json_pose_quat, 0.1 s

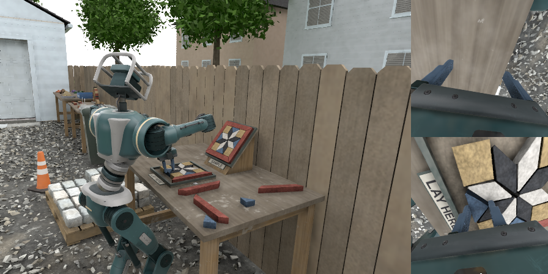R 332 12 52, 16 -5 -99, 95 -26 16, 39. L 377 323 102, 0 -1 -100, -95 30 0, 110. Base. Camera -683 -1189 623, 72 65 -23, 68 -74 3
{"right": {"position": [0.332, 0.012, 0.052], "rotation": [0.067, 0.794, 0.603, 0.048], "gripper": 0.039}, "left": {"position": [0.377, 0.323, 0.102], "rotation": [0.003, 0.590, -0.808, 0.002], "gripper": 0.110}, "base": [0.000, 0.000, 0.000]}

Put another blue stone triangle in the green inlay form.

{"right": {"position": [0.332, 0.012, 0.050], "gripper": 0.029}}
